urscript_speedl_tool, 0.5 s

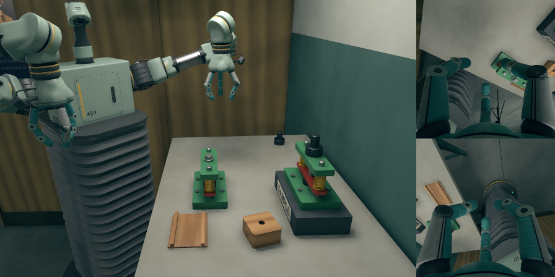R -362 273 680, 1 100 0, -71 1 71, 35, tips 0 -26 146, 22 13 147, -22 13 146. L 42 278 1092, 0 100 0, 89 0 -46, 62, tips 0 39 146, 34 -19 146, -34 -20 147. Base. Camera 563, -1 38 92, 100 3 0

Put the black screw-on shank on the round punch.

speedl(in_tool([-0.001, 0.001, 0.000, 0.00, 0.00, 0.00]), a=5) # right
rq_move(192) # right
set_thumb([0.000, 0.000, 0.000]) # right
set_index([0.000, 0.000, 0.000]) # right
set_middle([0.000, 0.000, 0.000]) # right
speedl(in_tool([0.173, 0.089, 0.096, 0.00, 0.01, -0.28]), a=5) # left
rq_move(143) # left
set_thumb([0.000, 0.000, 0.000]) # left
set_index([0.000, 0.000, 0.000]) # left
set_middle([0.000, 0.000, 0.000]) # left
set_base([0.000, 0.000, 0.000])
